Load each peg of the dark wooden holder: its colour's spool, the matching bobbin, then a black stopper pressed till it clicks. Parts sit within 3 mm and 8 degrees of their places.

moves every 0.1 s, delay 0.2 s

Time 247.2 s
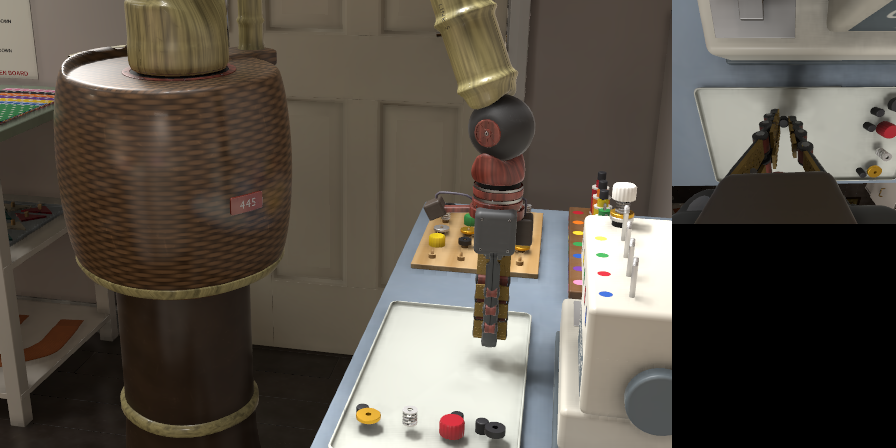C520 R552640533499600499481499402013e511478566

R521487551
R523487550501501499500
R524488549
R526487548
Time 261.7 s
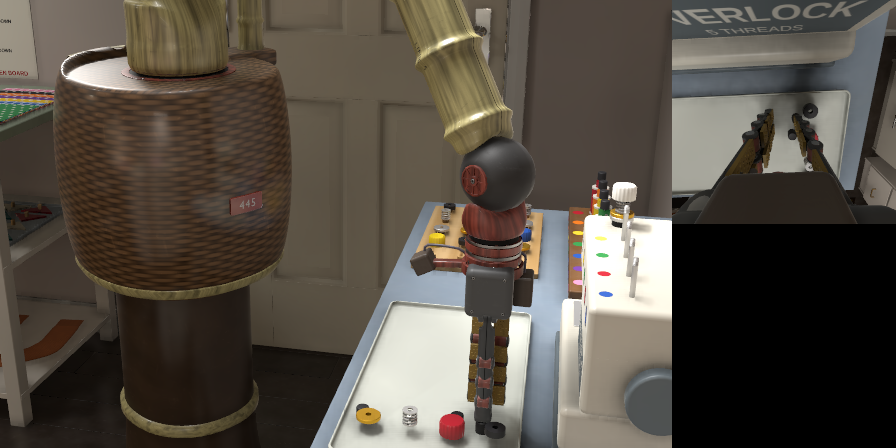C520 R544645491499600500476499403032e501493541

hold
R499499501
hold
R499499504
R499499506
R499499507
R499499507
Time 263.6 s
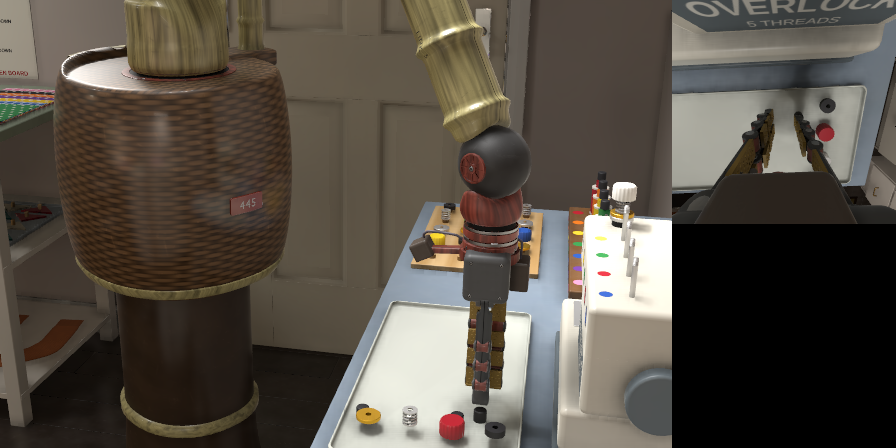C520 R544642498499600499476499403032e501488545

hold
hold
hold
R499498500
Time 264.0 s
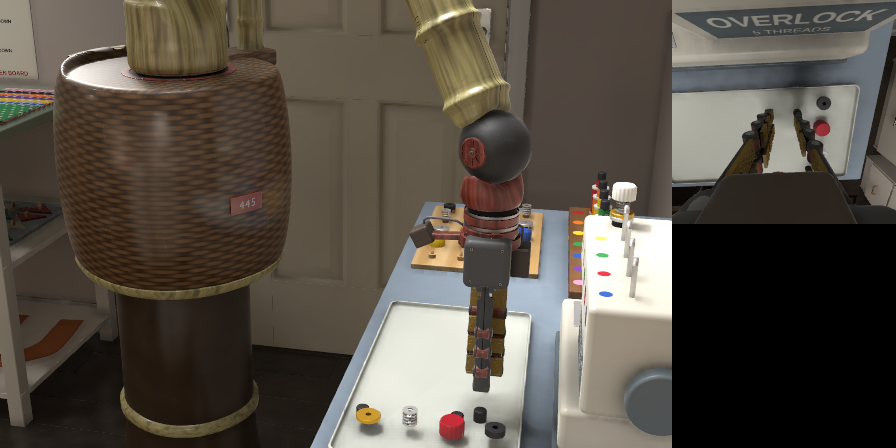C520 R544639498499600500476499403032e501486545

hold
hold
hold
R498498500
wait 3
R497497494500503500496
R496497488500506500500
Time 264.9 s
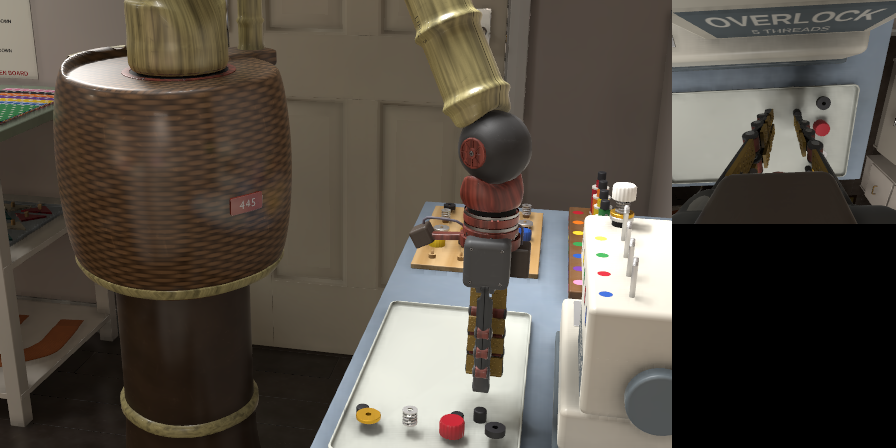C520 R544639498499600500476499403032e501486545

R496499484500507500500
R496504486500507500500
R496506491
R498505496
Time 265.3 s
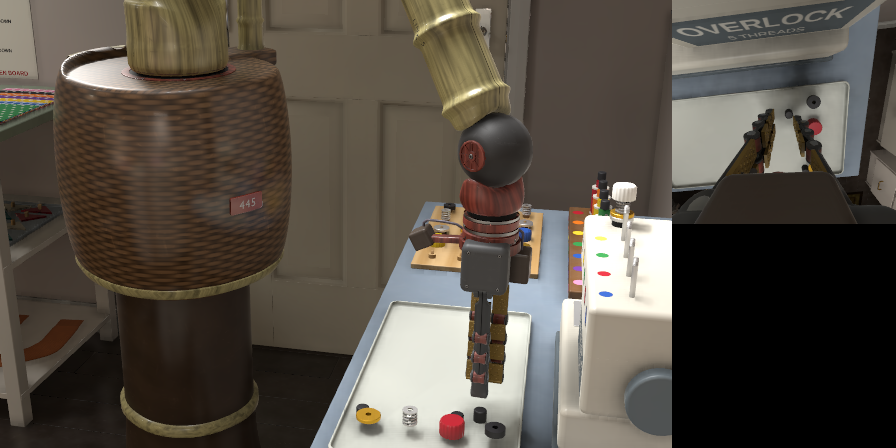C520 R543640493499600500468500405028e500488542

hold
hold
R499498501
hold
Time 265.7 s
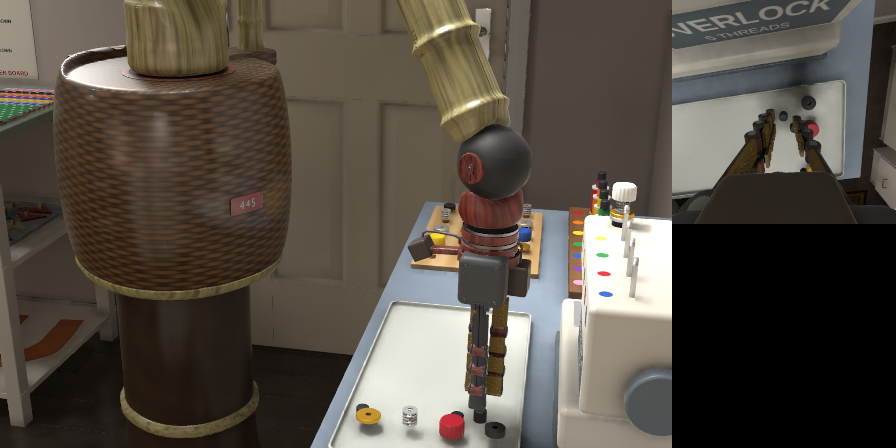C520 R542641491499600500467499406028e500490542

hold
hold
R499505500
R499511500
R498514501
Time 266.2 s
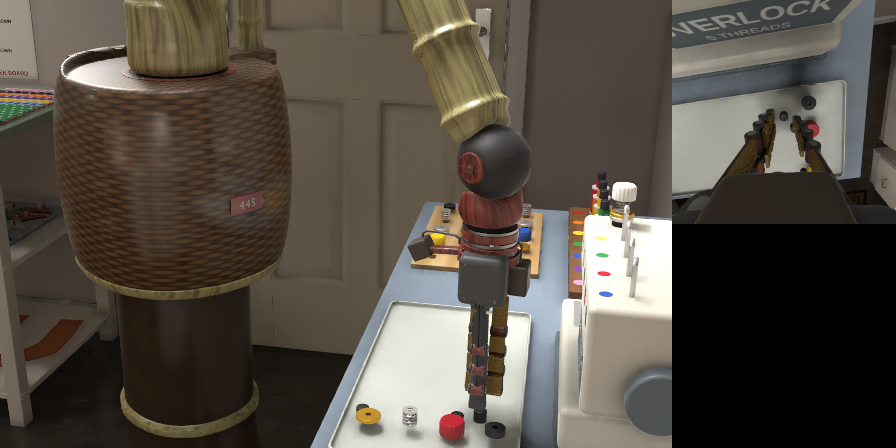C520 R543642491499600500467499406028e500490542

R499510500500500499487
R499505500
R499501500
hold
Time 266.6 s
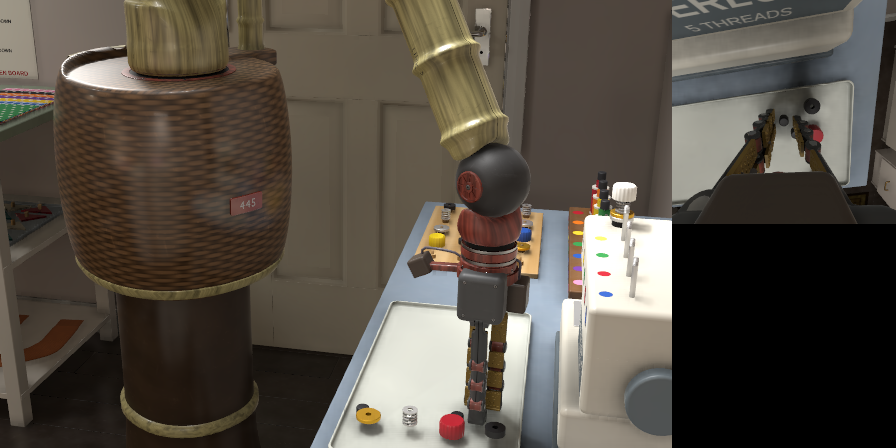C520 R542647491499600500467500406028e500494541

R499499501500500500474
hold
hold
hold
